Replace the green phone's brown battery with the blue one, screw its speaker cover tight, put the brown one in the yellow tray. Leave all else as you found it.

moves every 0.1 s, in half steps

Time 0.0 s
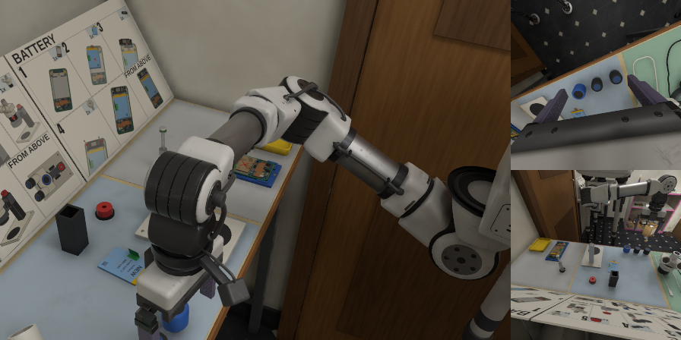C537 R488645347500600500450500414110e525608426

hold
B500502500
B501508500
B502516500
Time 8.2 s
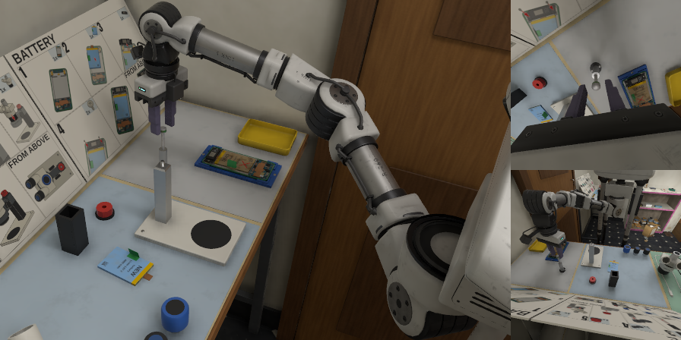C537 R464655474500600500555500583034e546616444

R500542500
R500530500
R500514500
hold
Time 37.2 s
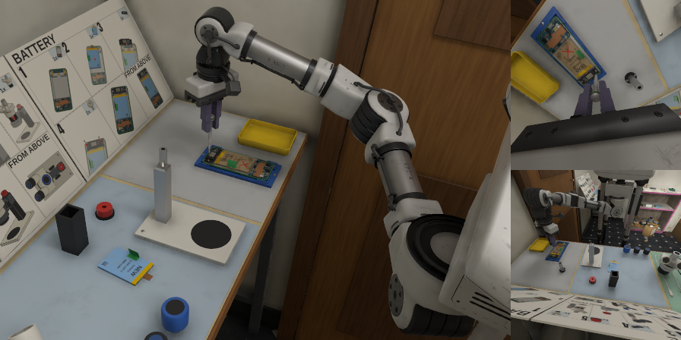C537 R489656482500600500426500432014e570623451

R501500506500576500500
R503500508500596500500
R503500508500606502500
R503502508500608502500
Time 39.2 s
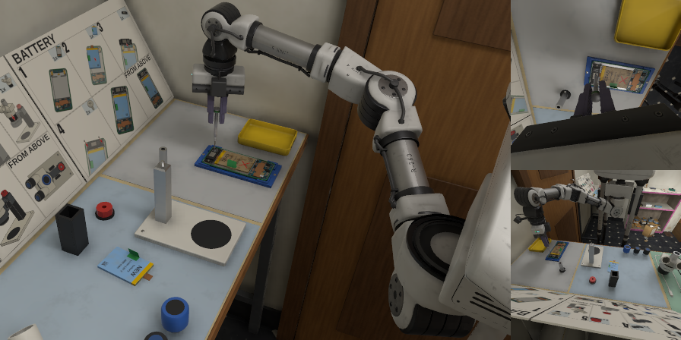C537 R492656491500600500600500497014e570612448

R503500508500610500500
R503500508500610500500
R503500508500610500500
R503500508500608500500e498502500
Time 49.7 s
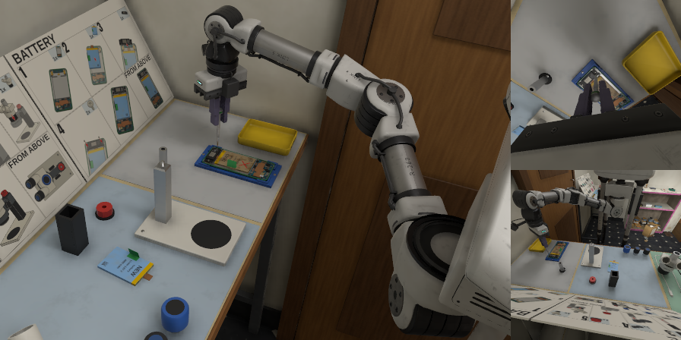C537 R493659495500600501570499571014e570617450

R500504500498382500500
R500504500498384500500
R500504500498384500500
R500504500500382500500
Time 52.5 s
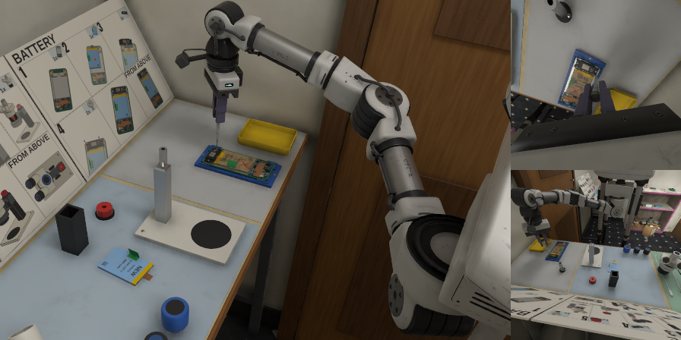C537 R493657494500600500477500597014e569619450

R500498500500616500500
R500498500500616500500
R502500500500616500500
R502500502500616500500
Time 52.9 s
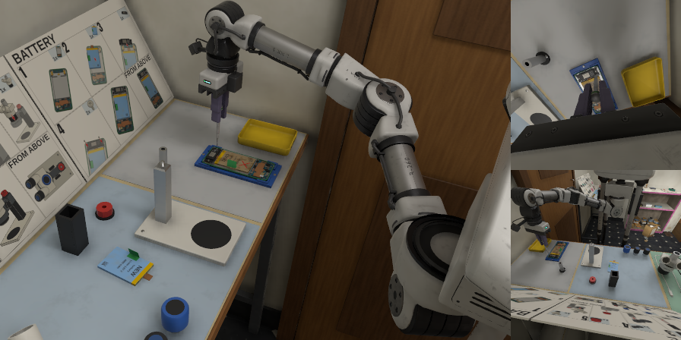C537 R493657495500600500566500575014e569616449

R500500500500616500500
R500500500500616500500
R500500500500616500500
R500498500500616498500
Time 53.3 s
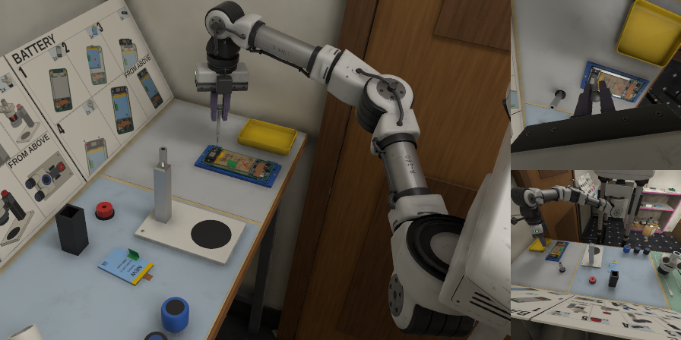C537 R493657495500600500599500510014e569614448

R500498500500616498500
R500500500500616500500
R500500500500614500500
R500498500500614500500
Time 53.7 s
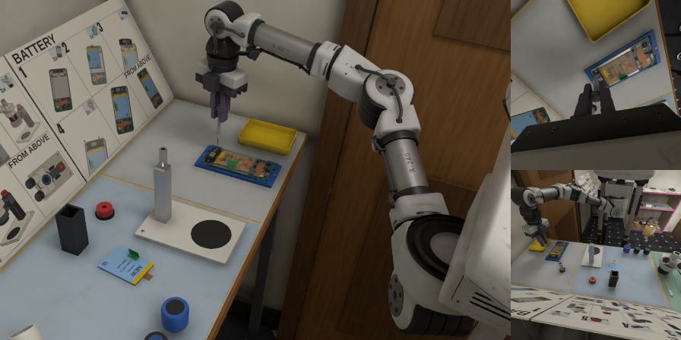C537 R493657495500600500574500432014e569611447

R500500498500616500500
R500500500500612500500
R500500500500590500500
R500500500500562500500e498498500
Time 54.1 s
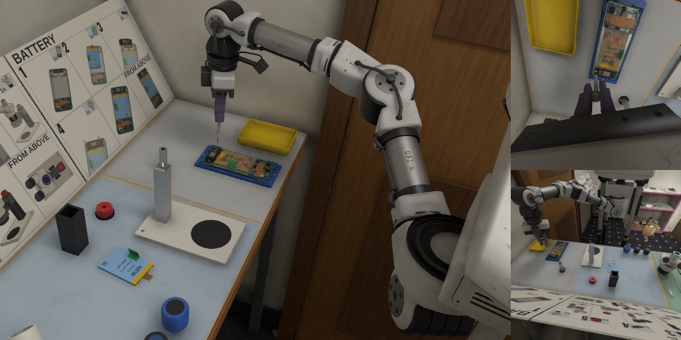C537 R493657495500600500500500400014e568608446

R500500500500532500500
hold
R500500500500502500500
hold
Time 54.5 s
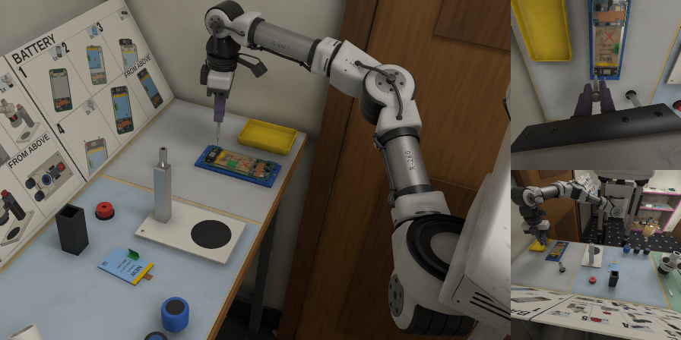C537 R493657495500600500491500400014e568608446

hold
R500506500
R498512498
R500516500
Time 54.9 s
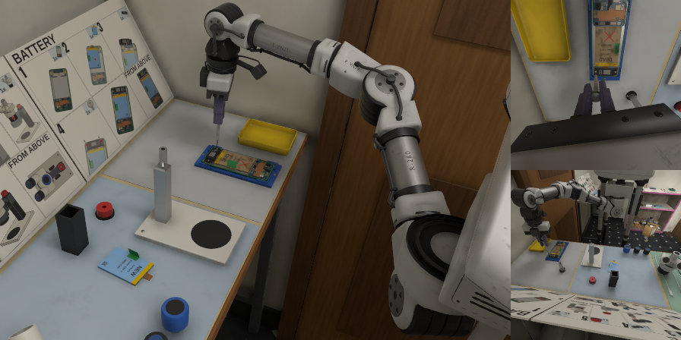C537 R493658494500600500491500400014e568608446

R500512500500496500500
R500506500500476500500
R500504500500450500500
R500504500500420500500
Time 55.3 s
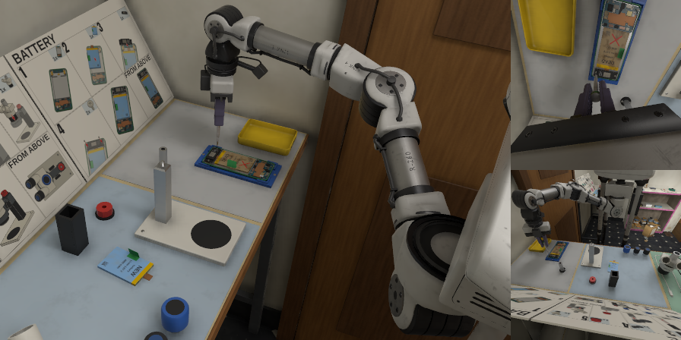C537 R493659494500600500516500401014e569609447

R500504500500398500500
R500504500500386500500
R500504500500382500500
R500504500498382500500
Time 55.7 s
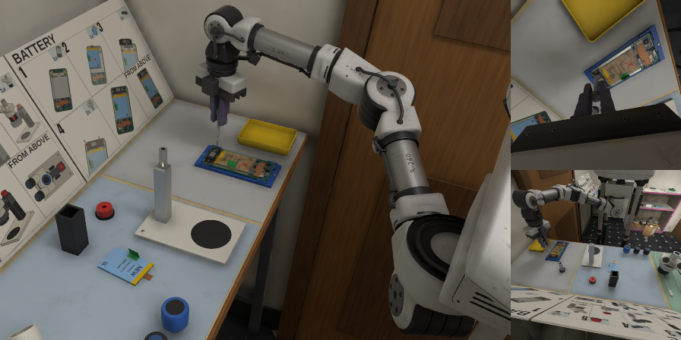C537 R493659494500600501583500444014e569612448

R500504500498384500500
R500504500500384500500
R500504500500382500500
R498504500500382500500
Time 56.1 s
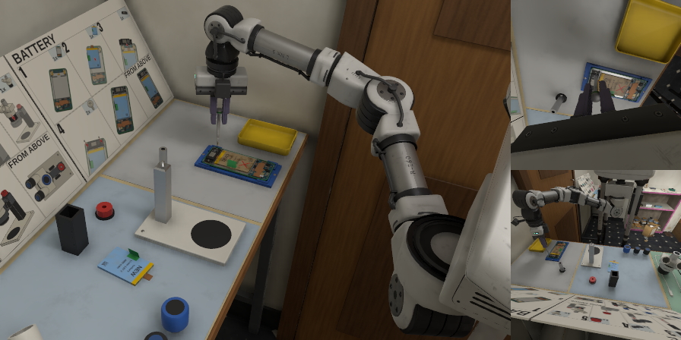C537 R493659494500600501597500525014e570615449

R498504500498382500500
R500504500498382500500
R500504500498384500500
R500504500500384500500
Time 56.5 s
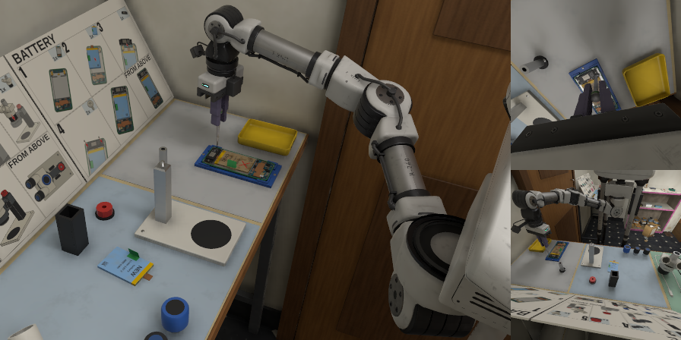C537 R493659494500600500545500589014e570618450

R500504500500382500500
R500502502498382500500
R500502502498382500500
R498502500498382500500
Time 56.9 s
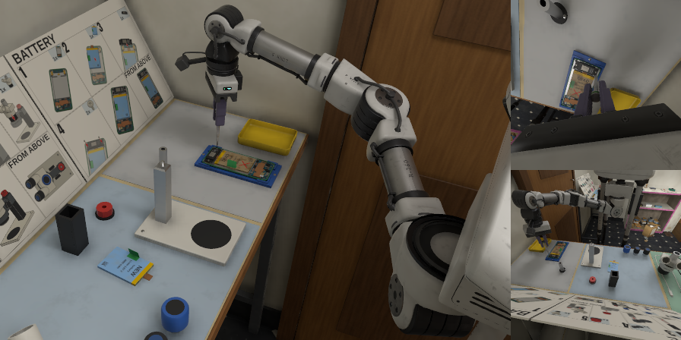C537 R493659494500600500452500588014e569620451

R500502500500384502500
R500502500500384500500
R500502502500384500500
R498502500500384500500
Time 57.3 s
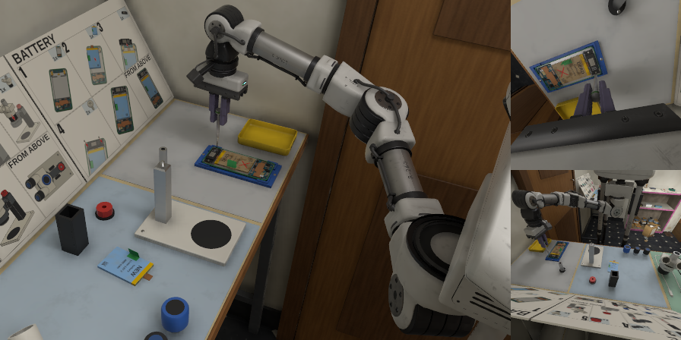C537 R493659494500600500405500533014e569622451

R500502500500384500500
R500502500500384500500
R500502500500390500500
R500502500500410500500
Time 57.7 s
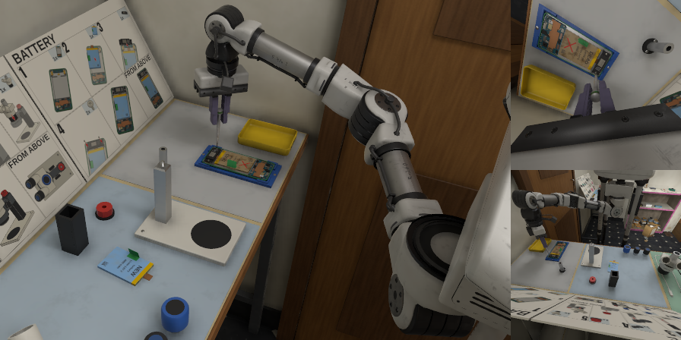C537 R493659494500600500411500454014e569623451

R498502500500436500500
R498494502500466500500
R500486502500494500500
R500486500500524500500
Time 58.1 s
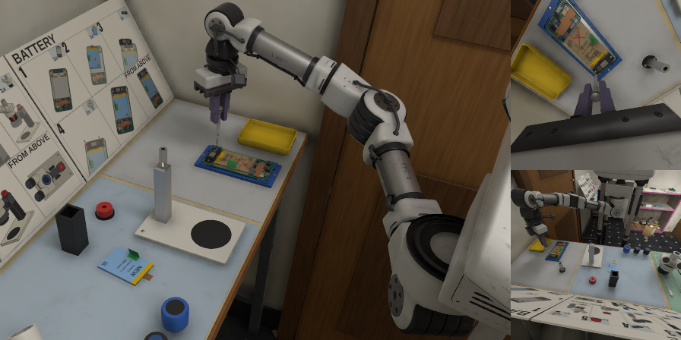C537 R493657495500600500421500438014e568623451

R500494498500550500500
R500500500500580500500
R500500500500602500500
R500498500500612500500
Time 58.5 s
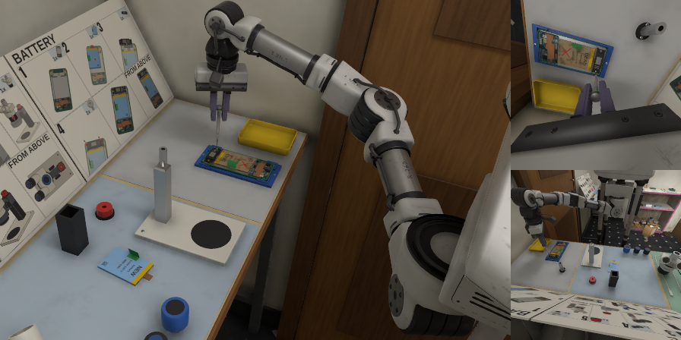C537 R493657494500600500400500496014e568621451

R500500500500616500500
R500500500500616500500
R500500500500616502500
R500498500500616502500
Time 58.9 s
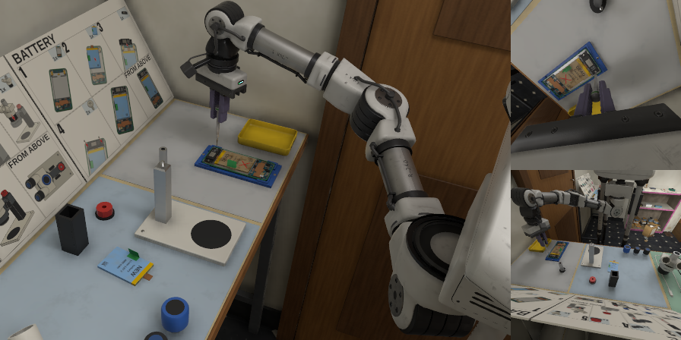C537 R493657494499600500431500572014e569620450

R500498500500616500500
R500500500500616500500
R500500500500616500500
R500500502500616500500
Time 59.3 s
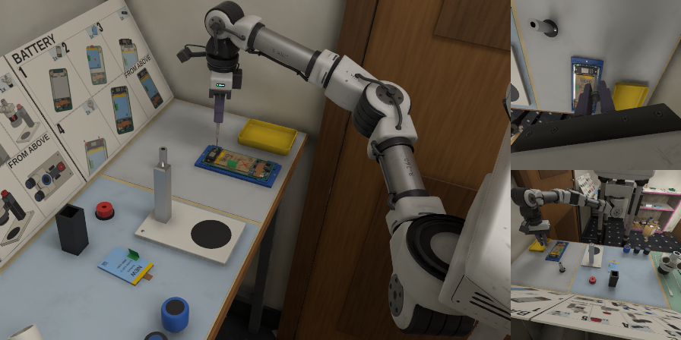C537 R493657495500600500509500600014e569618450

R500498500500616500500
R500500500500616500500
R500500500500616500500
R500500500500616500500
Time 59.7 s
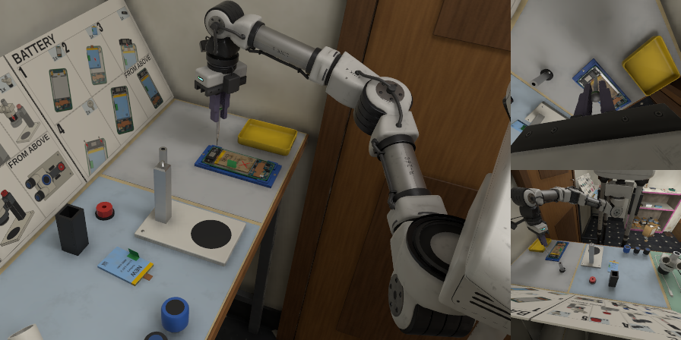C537 R493657495500600500581500559014e569615449

R500500500500616500500
R500498500500616500500
R502498500500616500500
R500498500500616500500
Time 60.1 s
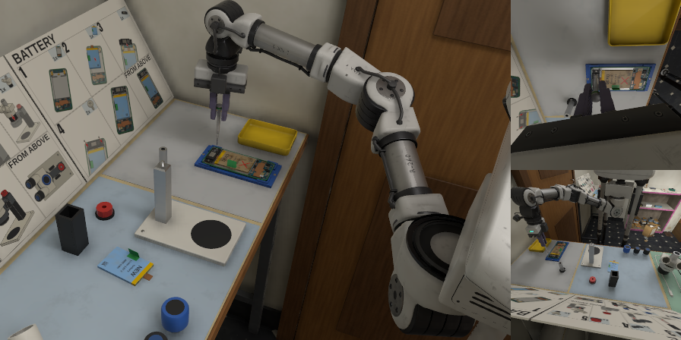C537 R493656495500600500598500479014e569613448

R500500500500616500500
R500500500500616500500
R500500500500616500500
R500500500500614500500
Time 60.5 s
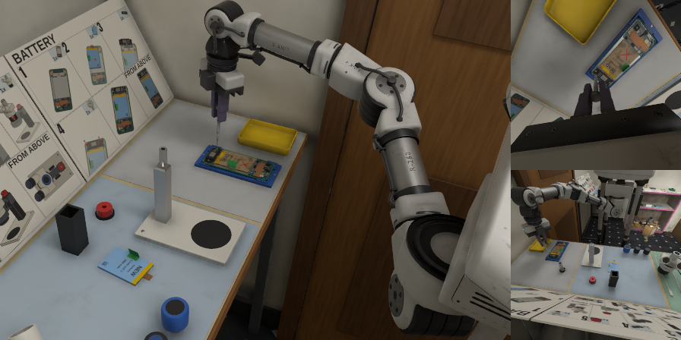C537 R493656495500600500548500412014e569609447

R500500500500610500500
R500500498500590500500
R500500500500562500500
R500498500500532500500
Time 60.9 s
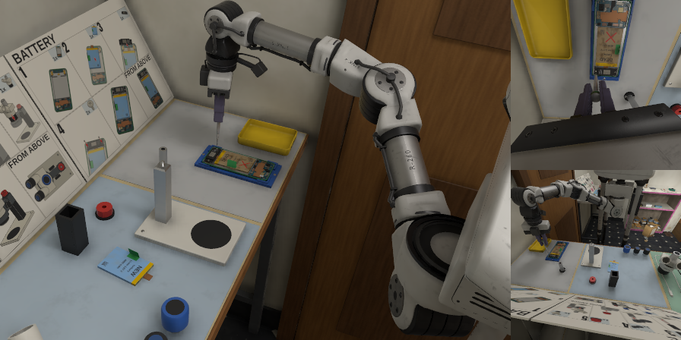C537 R493656495500600500493500400014e568607445

R500498500500512500500
hold
hold
hold
R500508500
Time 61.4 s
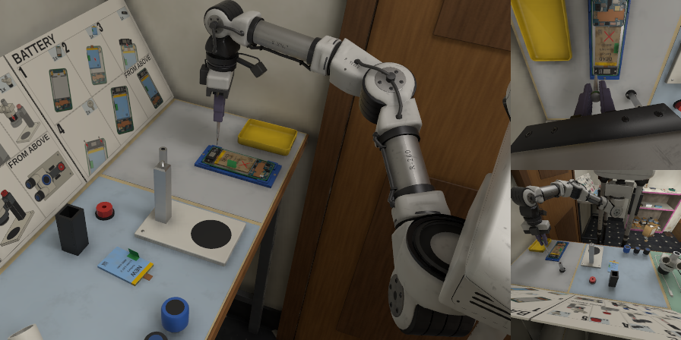C537 R493657494500600500491500400014e568607445

R500514500
R500516500
R500512500500496500500
R500506500500476500500
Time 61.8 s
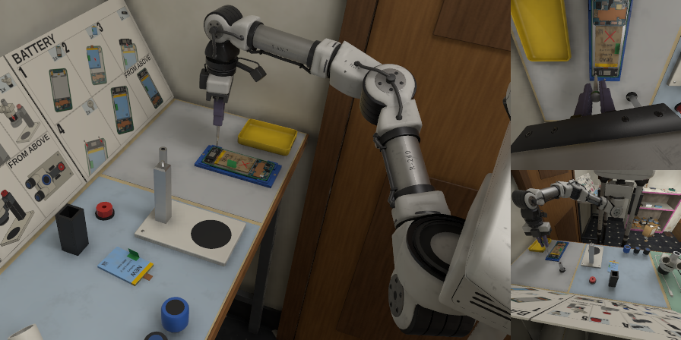C537 R493659494500600500494500400014e568607446

R500504500498450500500
R500504500498420500500
R500504500500398500500
R500504500500386500500
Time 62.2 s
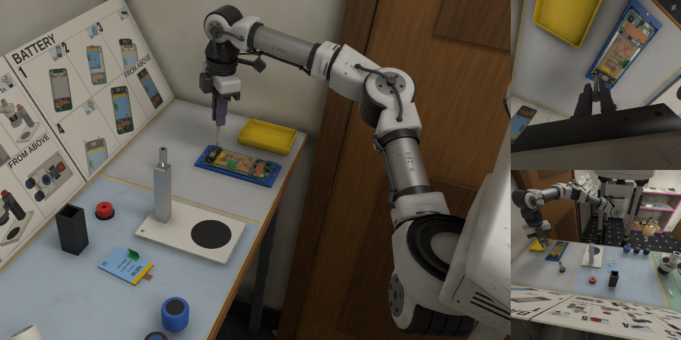C537 R493659494500600500552500415014e569610447

R500504500500384500500
R500504500500382500500
R500504500500382500500
R500504502498382500500
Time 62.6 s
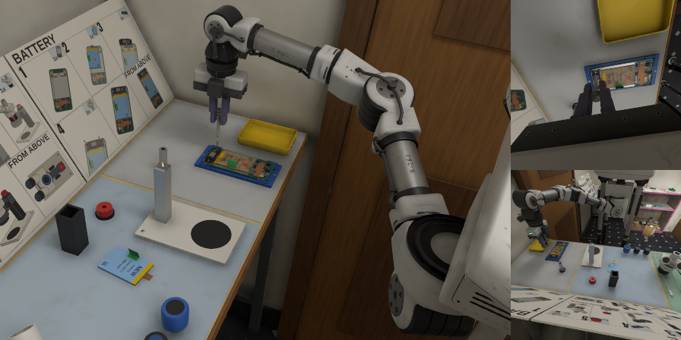C537 R493659494500600501599500483014e569613448

R500504502498384500500
R500504500500384500500
R500504500500382500500
R500504500498382500500
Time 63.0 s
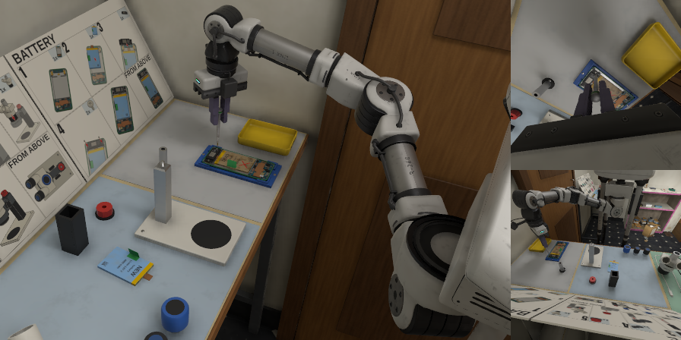C537 R493659494501600501578499563014e569616449

R500504502498382500500
R500504500500382500500
R500504500500384502500
R500504500498384500500
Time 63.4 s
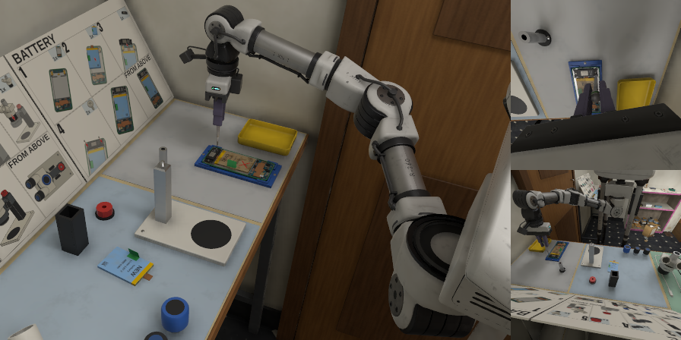C537 R493659494500600501505499600014e570618450

R500504500498382500500
R500504500500382500500
R500504500500382500500
R500504500498382500500
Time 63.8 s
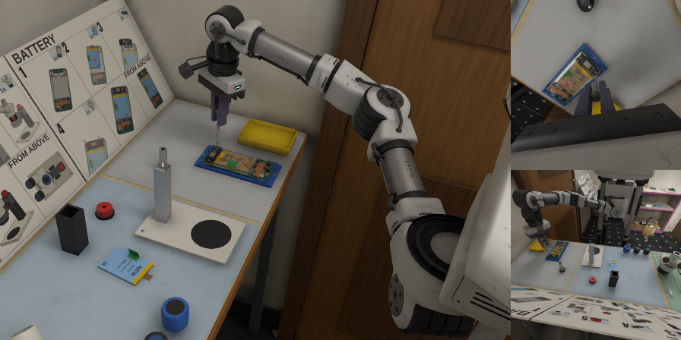C537 R493659494500600501428499569014e570620451

R500504500498384500500
R500502500500384500500
R500502500500382500500
R500502500500382498500
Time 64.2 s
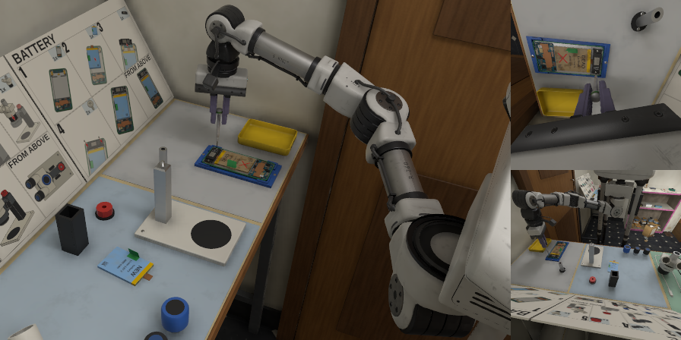C537 R493659494499600500400499491014e570622451

R500502500500390498500
R500502500500412500500
R500502500500438500500
R500494500500466500500
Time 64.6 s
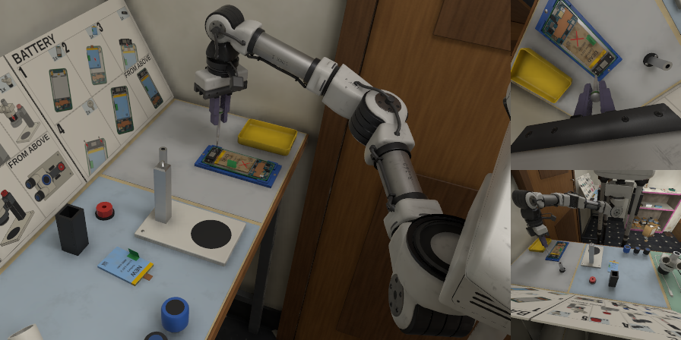C537 R493659494500600500421500438014e569623451

R500486500
R500484500
R500488500
hold
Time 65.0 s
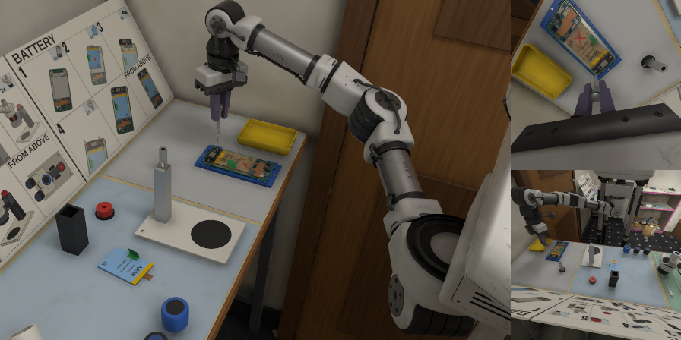C537 R493656494500600500423500437014e569622451

hold
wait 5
R498484500
R496466497500504500500
R478448485500518500500
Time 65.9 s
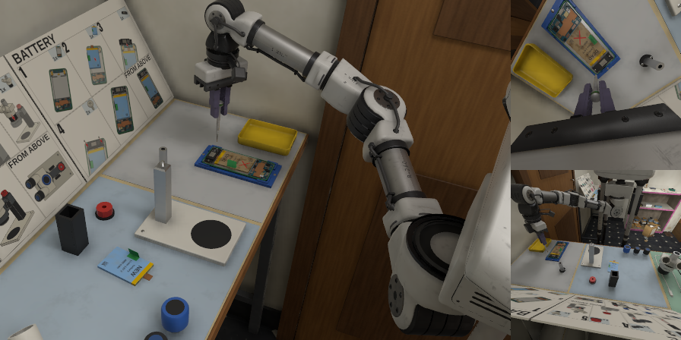C537 R493653494500600500422500437014e567620450

R460442471500530500500
R433452452500538498500
R416470440500542498500
R407488433500542500500
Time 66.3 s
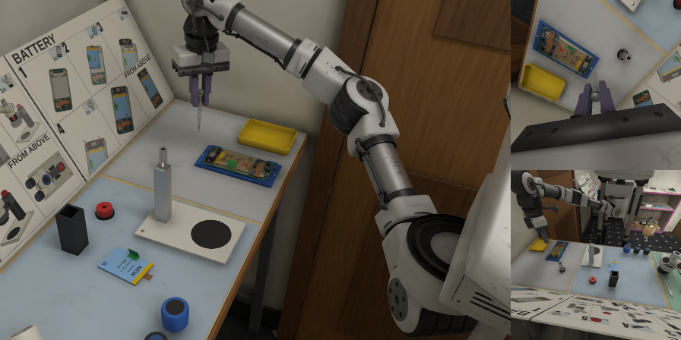C537 R480643485501600499408500460014e555615446

R411496437500538502500
R431500452500528502500
R454500470500518500500
R478500487500510500500
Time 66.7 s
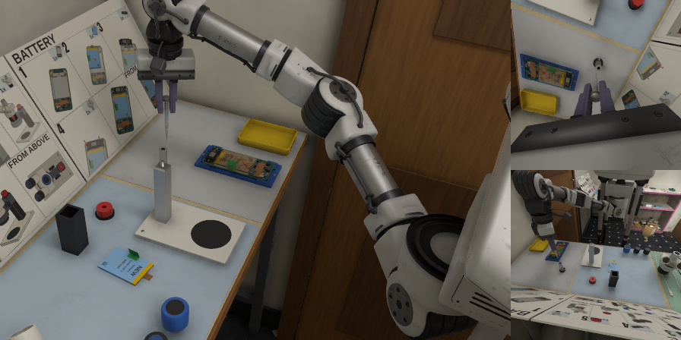C537 R465643475500600499402500480014e543614441

R493500495
hold
hold
hold
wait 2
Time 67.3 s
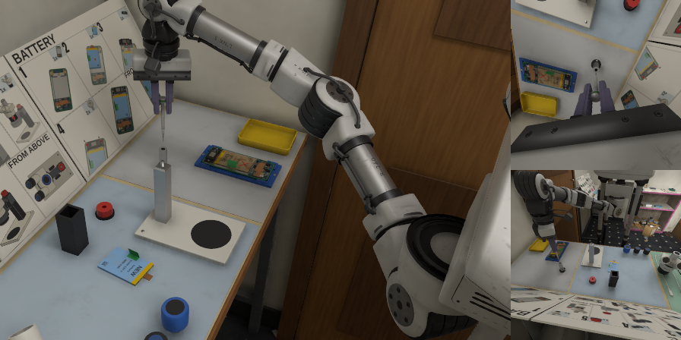C537 R464643474500600499402500482014e543614441

R500518498
R498538496
R500546498
R500544500
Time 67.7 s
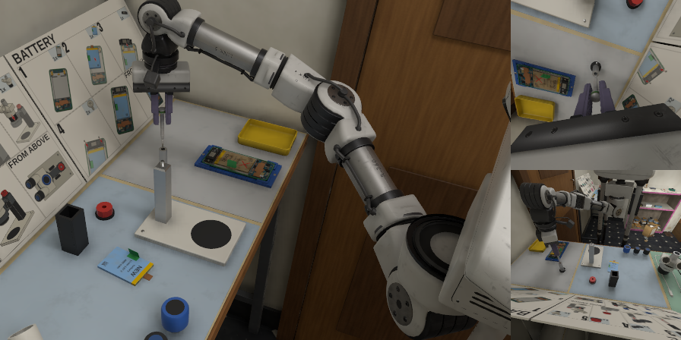C537 R464650474500600500402500482014e544617443

R500534500
R500524500
R500512500
hold
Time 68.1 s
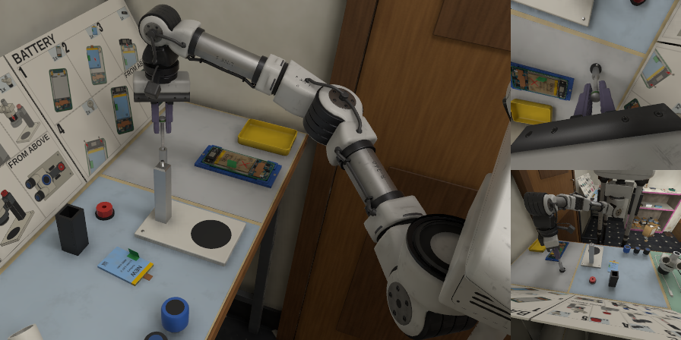C537 R464655474500600500402500482014e546619445

hold
R500518500
R502534500
R500536500
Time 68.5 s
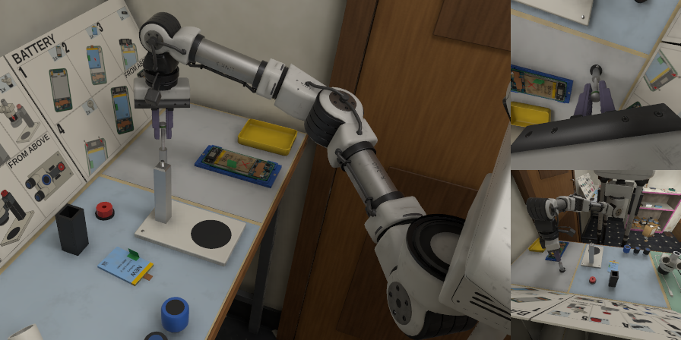C537 R464660474500600500402500482014e547622446

R500524500
R500512500
hold
hold
R500500498500500500520
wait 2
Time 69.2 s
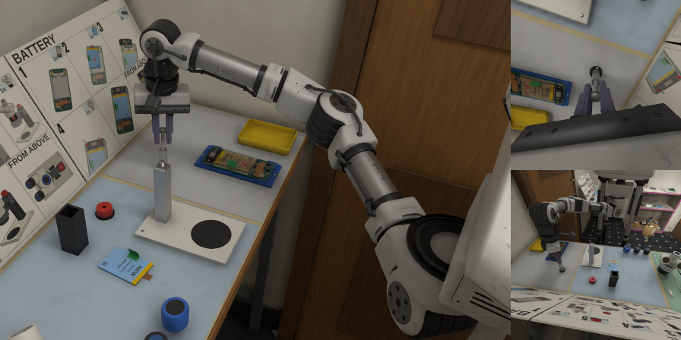C537 R464661474500600500402500482014e547623446

hold
hold
hold
R500498502
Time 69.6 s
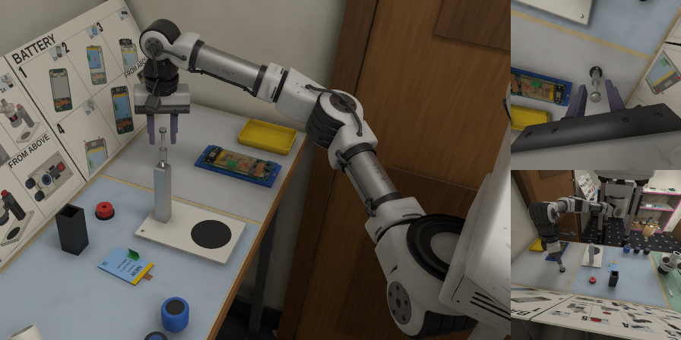C537 R464661473500600500402500482034e547623446

R500478502
R500456500
R500442500
R504440503500502500494
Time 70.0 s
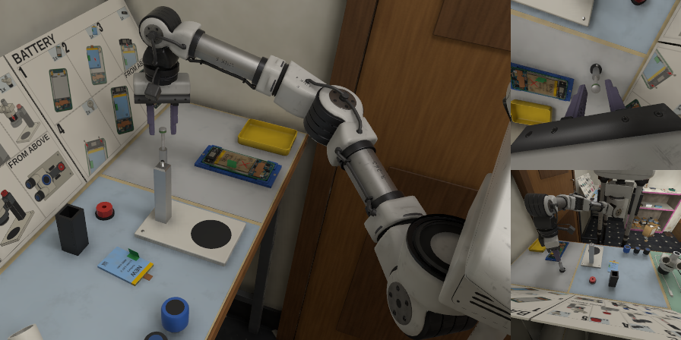C537 R464654474500600500402500482034e546619444

R524452513500510500500
R547468524500518500500
R576484541500526500500
R593500551500530500500
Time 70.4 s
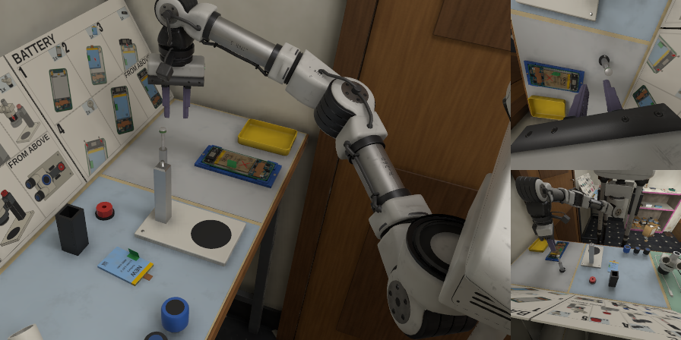C537 R473646479500600500400500494028e553615446

R591532551500536500500
R576566541500538500500
R550594526500536498500
R528602515500532498500
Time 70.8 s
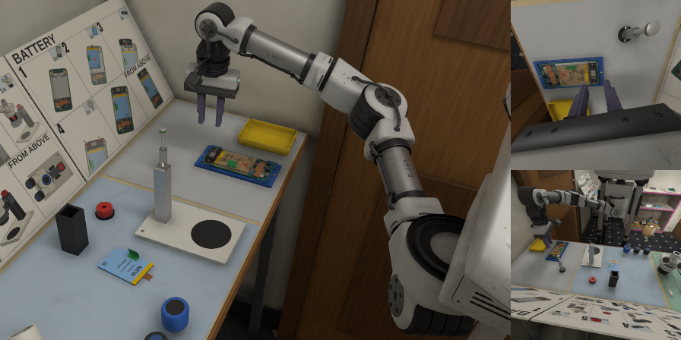C537 R490661487500600500403500523028e571623451

R513582506500524500500
R506556503500514500500
R502526500500506500500
hold
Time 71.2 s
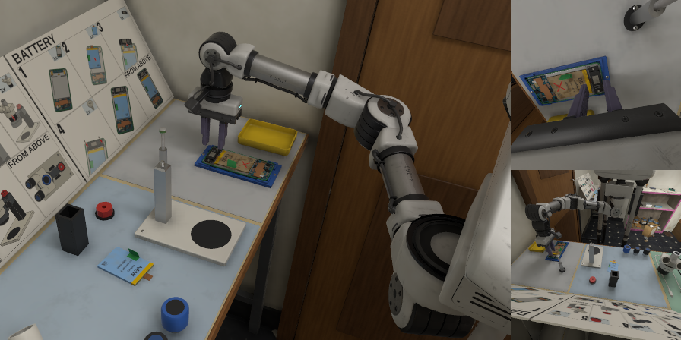C537 R491671488500600500405500532028e573627452

R500500500
hold
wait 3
R500516502
R499532504
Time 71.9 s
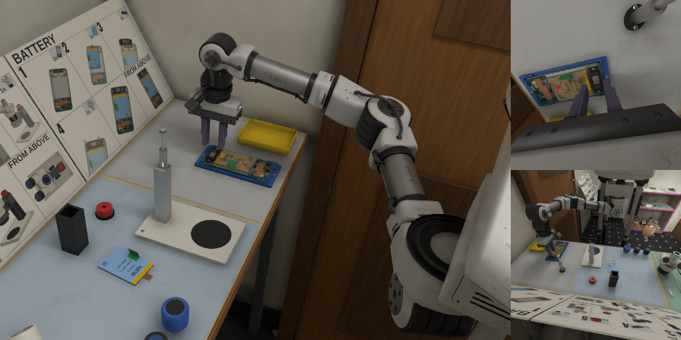C537 R491672488500600500405500532028e573627453

R498536502
R500528500
R502516500
R500506500
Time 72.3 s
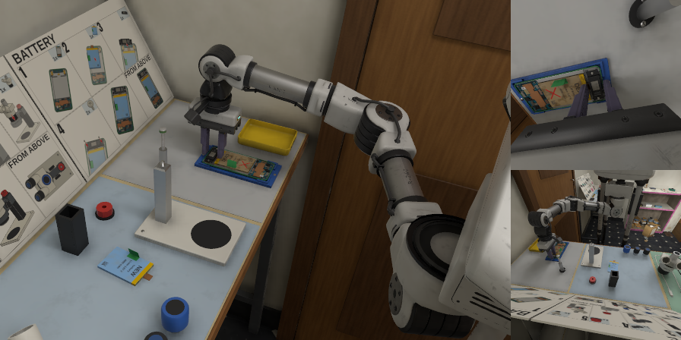C537 R491678489500600500405500532027e573630453

hold
R500502500500500502472
hold
hold
